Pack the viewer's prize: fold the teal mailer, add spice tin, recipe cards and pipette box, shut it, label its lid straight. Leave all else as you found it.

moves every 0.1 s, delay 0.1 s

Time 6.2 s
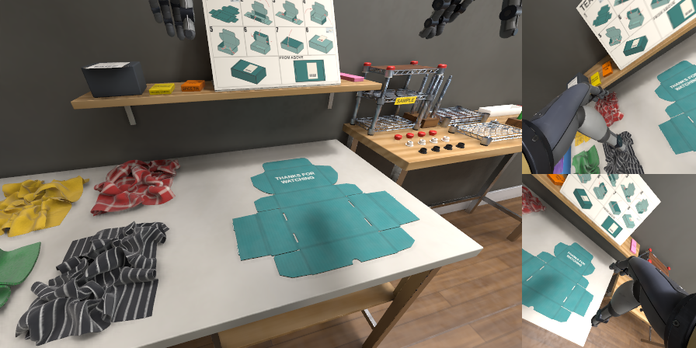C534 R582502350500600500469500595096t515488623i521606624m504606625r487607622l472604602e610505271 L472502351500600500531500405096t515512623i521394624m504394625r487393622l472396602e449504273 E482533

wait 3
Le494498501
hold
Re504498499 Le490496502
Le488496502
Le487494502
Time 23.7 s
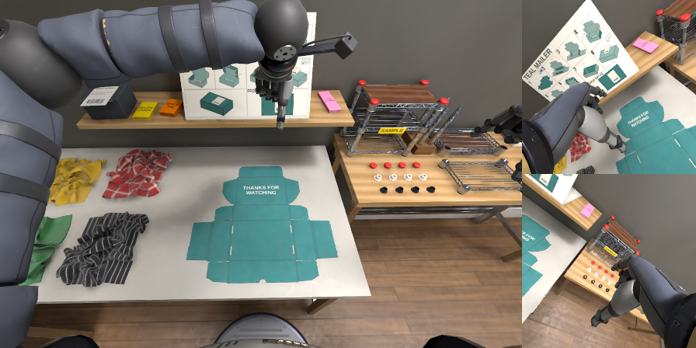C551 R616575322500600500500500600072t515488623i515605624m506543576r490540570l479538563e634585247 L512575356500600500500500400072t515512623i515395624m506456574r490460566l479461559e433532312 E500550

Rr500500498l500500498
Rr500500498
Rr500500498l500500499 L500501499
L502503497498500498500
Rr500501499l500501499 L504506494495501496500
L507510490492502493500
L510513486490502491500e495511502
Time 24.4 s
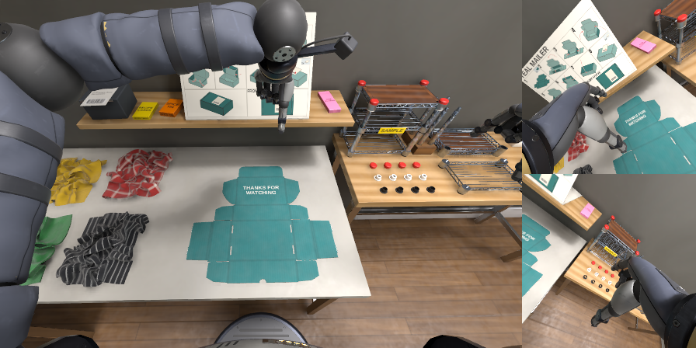C551 R616575322500600500500500600072t515488623i515605624m506544575r490540567l479538560e634585247 L513577355503600497500497400072t515512623i515395624m506456574r490460566l479461559e433533312 E500550

L512515482487502488500e492510501
L514515478484502486500e492515502
L516514474481501483500e490520502
L518512470479501481500e488521501
L519508468476500479500e488526501
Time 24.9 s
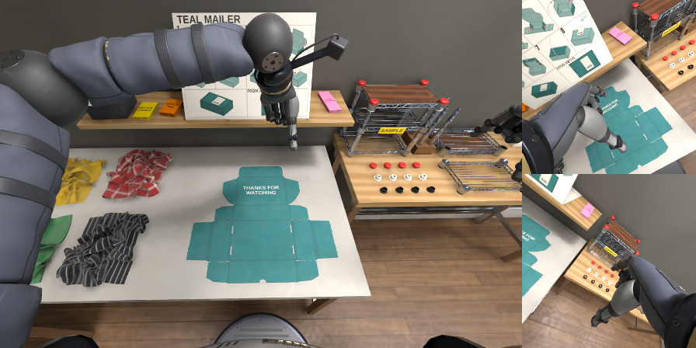C551 R616575322500600500500500600072t515488623i515605624m506544575r490540566l479539560e634586247 L521584344525592471493472404072t515512623i515395624m506456574r490460566l479461559e429541313 E500550

L520502466474498476500e487528500
L519495467471497474500e485529498
L517487469469495473500e483531496
L514480474467493472500e482534494
L510473481465490471500e483537492
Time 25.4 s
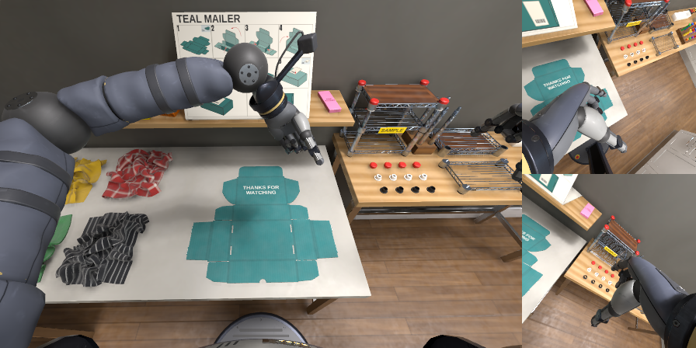C551 R616575322500600500500500600072t515488623i515605624m506544575r490540566l479539560e634585247 L533582325560549437475436427072t515512623i515395624m506456574r490460566l479461559e421555313 E500550

L504468490462488471500e481538489
L497465501460486471500e482536487
L489466513458485472500e480535484
L481470525456483473500e480536481
L473477535454481475500e480536478
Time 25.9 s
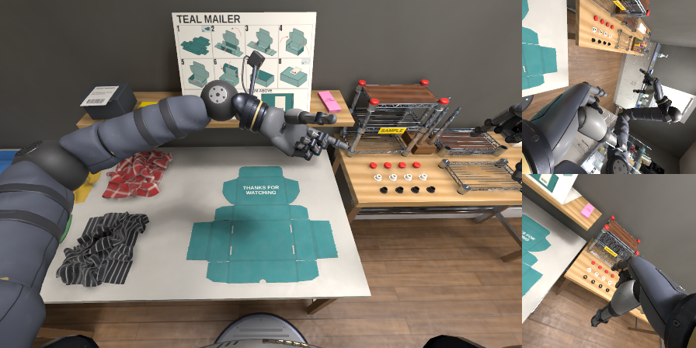C551 R616575322500600500500500600072t515488623i515605624m506544575r490540566l479539560e634585247 L535562322579467448448420471072t515512623i515395624m506456574r490460566l479461559e411573307 E500550

L466488544453480477500e480534475
L459501549452480479500e480532472
L453516551451479480500e480530470
L450532548450479482500e480528468
L448547543450480485500
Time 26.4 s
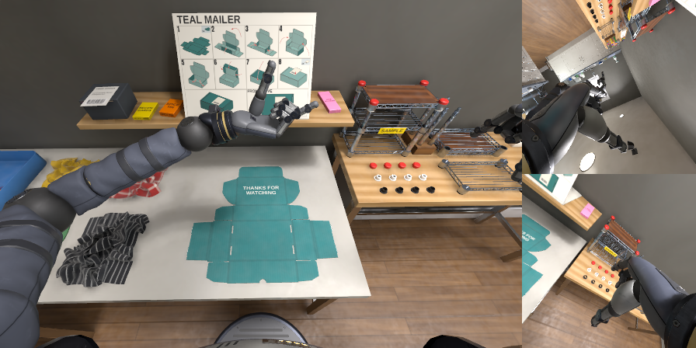C551 R616575322500600500500500600072t515488623i515605624m506544575r490540566l479539560e634586247 L515557349559425529420441510072t515512623i515395624m506456574r490460566l479461559e400590293 E500550

L448558534450482487500
L449567523450483488500
L453574510451484490500e483514467
L457578496452486492500e484512467
L462578483453489493500e485509467
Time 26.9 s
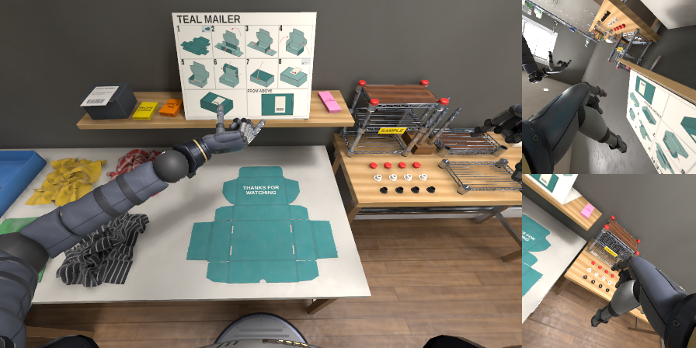C551 R616575322500600500500500600072t515488623i515605624m506544575r490540566l479539560e634585247 L486591367524477594404477519072t515512623i515395624m506456574r490460566l479461559e391600276 E500550

L466574471454490493500e486505468
L471568462456491494500e487503470
L476560454458493495500e488501473
L481552449460495496500e489499475
L484543445463497497500e490496477
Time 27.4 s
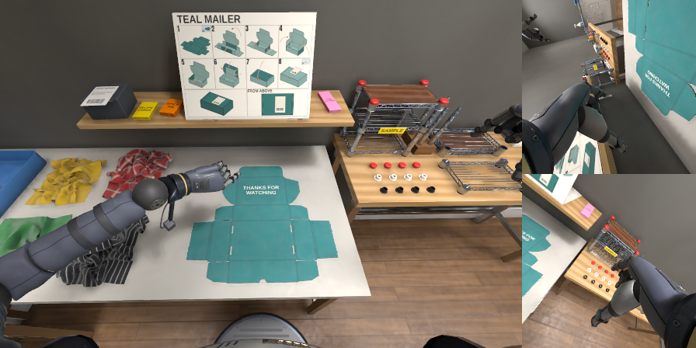C551 R616575322500600500500500600072t515488623i515605624m506544575r490540566l479539560e634585247 L468632350509554584401501510072t515512623i515395624m506456574r490460566l479461559e383602259 E500550

L487535445466498497500e490495479
L490527446468498497500e491495482
L492519449471499497500e493495485
L494513453475500497500e493494486
L496508458478501498500e494495488
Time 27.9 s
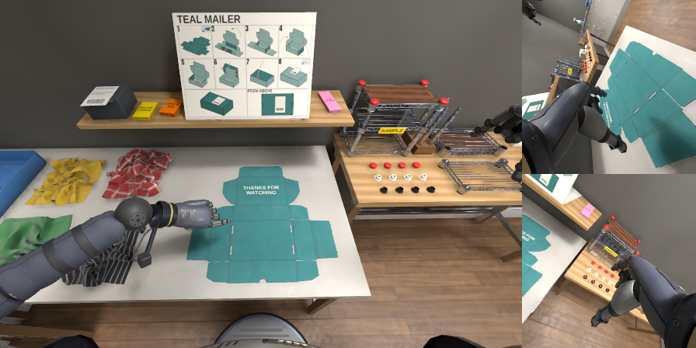C551 R616575322500600500500500600072t515488623i515605624m506544575r490540566l479539560e634586247 L462651319511592538401511502072t515512623i515395624m506456574r490460566l479461559e378600248 E500550

L496505463481501498500e496496491
L497502469484501498500e496496492
L497501476487501499500e497497494
L498500482490500499500
L499500488494500499500
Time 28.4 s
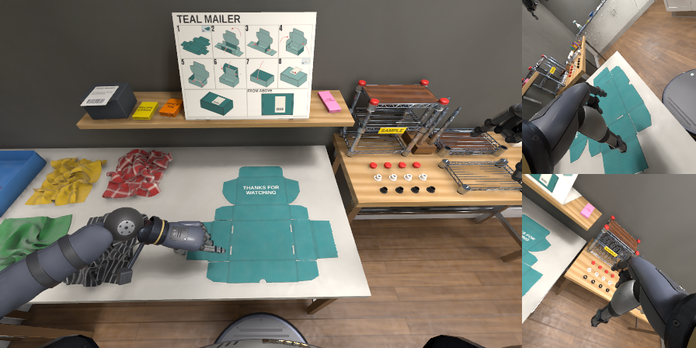C551 R616575322500600500500500600072t515488623i515605624m506544575r490540566l479539560e634585247 L460654299515599506401515499072t515512623i515395624m506456574r490460566l479461559e375597243 E500550

hold
L500500499499500500500
hold
hold
hold
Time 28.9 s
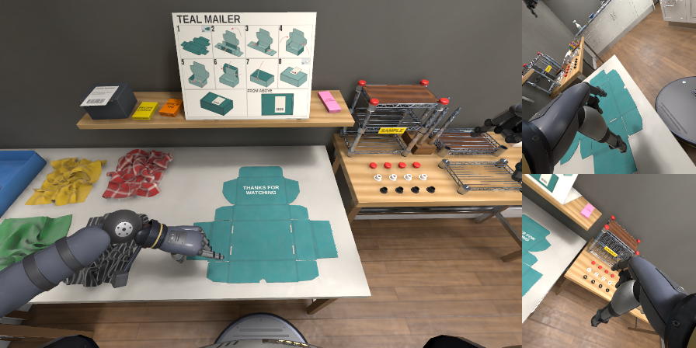C551 R616575322500600500500500600072t515488623i515605624m506544575r490540566l479539560e634585247 L460654296516599500401516498072t515512623i515395624m506456574r490460566l479461559e375597242 E500550

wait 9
R488517496501492501500t500503501i500497501e497511488 L500502500t500497501i500503501
R476533491501484501500t500504501i500494502e495520476 L500505500t500496501i500506502
R471541488501481501500t500504501e489528477 L500507499t500496501
R471540489502481502500t500505501i500493501e483533483 L500507499t500495501i500507501
R470540490502480502500i500497501e480535485 L500507500i500503501
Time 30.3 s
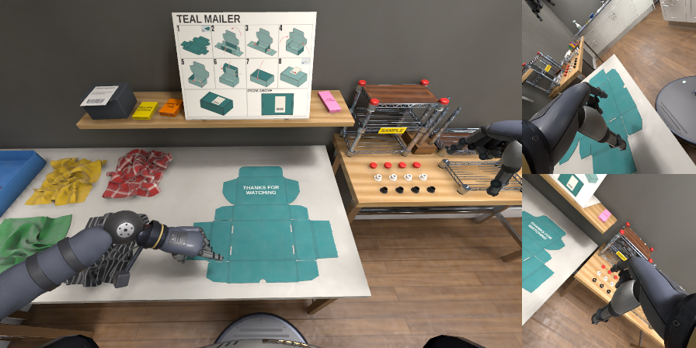C551 R608586319499600501481499598066t515492624i515601625m506544575r490540566l479539560e632593240 L460656296516599500401516498066t515508624i515399625m506456574r490460566l479461559e375597242 E500550

R470540490501480502500t500512502i500489502m500500497r500500498l500500498 L500507500t500488502i500511502m500500498r500500498l500500498
R471540490501481502500t500504500i500497500m500499500r499500500l500500499 L500507500t500496500i500503500m499500500r501500500l500501500
R471540489501481501500t500506500i500495499 L500507500t500494500i500505499m500500501l500500501
R471540489502481501500t500499499i500502498m500500501r500500501l500500501 L500507500t500501499i500498498m500500501r500500501
R471540490502481502500t500503499i500498498 L500507500t500497499i500502498
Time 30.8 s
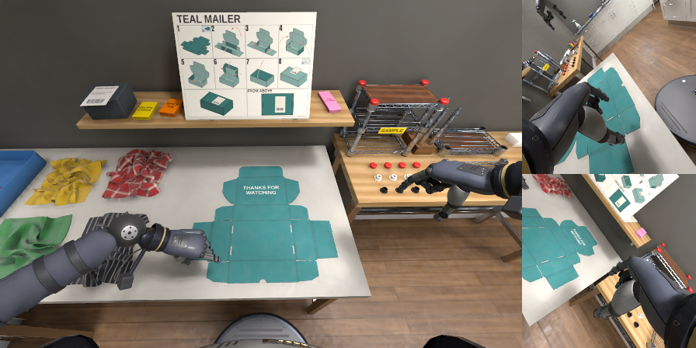C551 R592608313495600503448495585052t515500625i515591626m506543574r490540566l478539559e621609231 L460660296516599500401516498052t515500625i515409626m506456574r491460566l479461559e376599242 E500550

R471540490501481502500i500497496 L500507500i500503496
R471540490501481502500t500504498i500494493 L500506500t500496498i500506493
R472540490501481502500t500505494i500495492 L499506500t500495494i500505492
R472540490502480502500t500507489i500496492e485511492 L499507500t500493489i500504492
R471540489502480501500t500509486i500496493e486511494 L500507500t500491486i500504493
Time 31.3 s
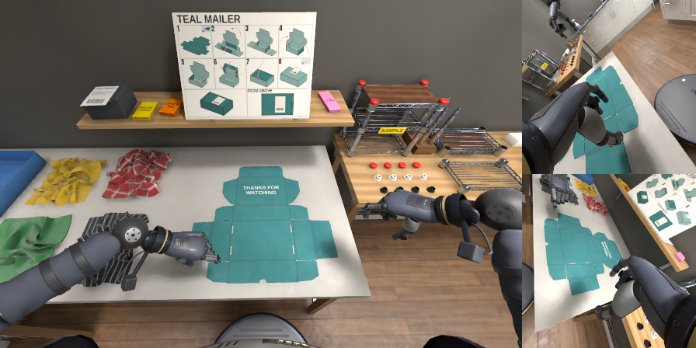C551 R578627308491600503424491564045t515505623i515586620m506544574r490540566l478539560e613616223 L460663296516599500401516498045t516495623i515414620m506456574r490460566l478461560e377601241 E500550

R471540489502481501500t499505491i500496493e487510496 L501506500t499495491i500504493
R471540490501481502500t500506493i500496494 L500506500t500494493i500504494
R471540490501481502500i501496496 L500507500i501504496
R471539490502481502500i501496498 L500507500i501504498
R472539490502481502500t501504499i501496500 L500506500t501496499i501504500
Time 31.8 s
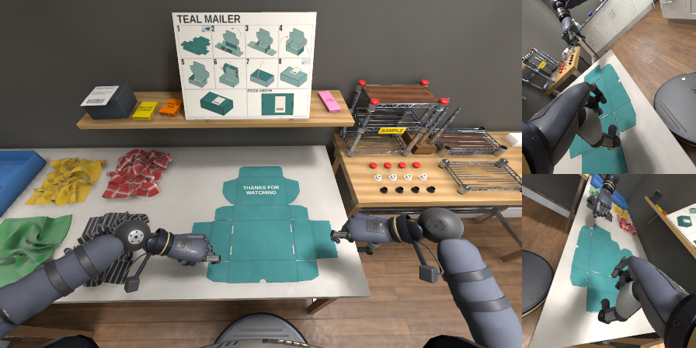C551 R561651302487599501405487529029t516517608i516578608m506544574r490540566l478539560e607621222 L460667296516599500401516498029t516483608i516422608m506456574r490460566l478461560e378602241 E500550

R474539491502481501500t501505499i500495500 L500506500t501495499i500505500
R477539492502482501500i500495500e486510511 L500508500i500505500
R484534495501489501500i500495500 L500515500i500505500
R491529497t500502500 L500523500t500498500
R497527498i500499500 L500527499i500501500
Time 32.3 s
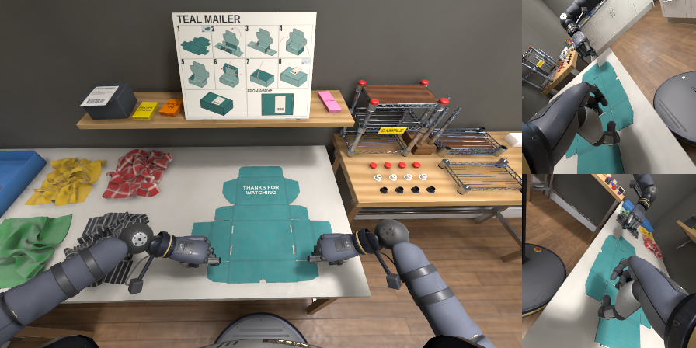C551 R549670298485599500401485499021t517522606i517572608m506544574r490540566l478539560e600626226 L460671296516599500401516498021t517478606i517428608m506456574r490460566l478461560e380605241 E500550

R500525499500500500500t500502500 L500526499t500498500
R500515500i500497499r500500499l501500499 L500516500i500503499m500500499r500500499l500500499
Ri500500499r499500500l501500500 Li500500499m500501500r500499500
Rr499500500 Lm500500501
Ri500501500r500500501 Li500499500m500500501l501500500
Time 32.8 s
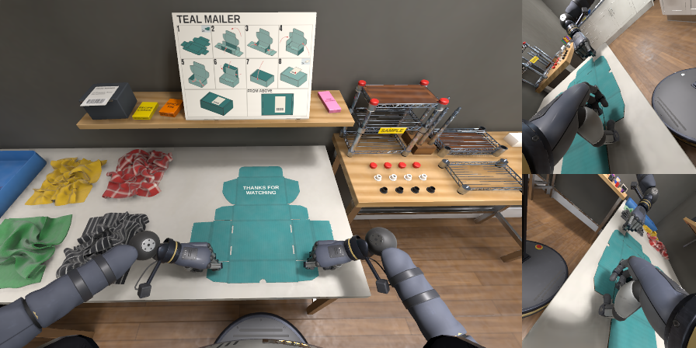C551 R547682297484599500401484498016t517525606i517569607m506544574r490540566l479539559e598627226 L460682296516599500401516498016t517475606i517431607m506457574r490460566l478461559e384609240 E500550

hold
R501500500 Lr500501500
R500505500 L500505500
R500515499r500500499 L499515498
R499519498 L499520497
R499517499 L500518498
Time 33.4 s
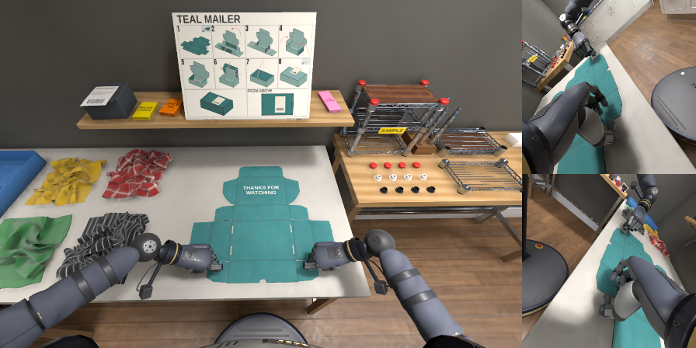C551 R547686297484599500401484498017t517525606i517569607m506544574r490540566l479539560e597628227 L460686295516599500401516498017t517475606i517431607m506457575r490460566l479461559e385610240 E500550

R500512500 L500511500
Rt500499501 L501507499
hold
Rt501498502 Lt501502502
Rt501498503 L501506500t501502503
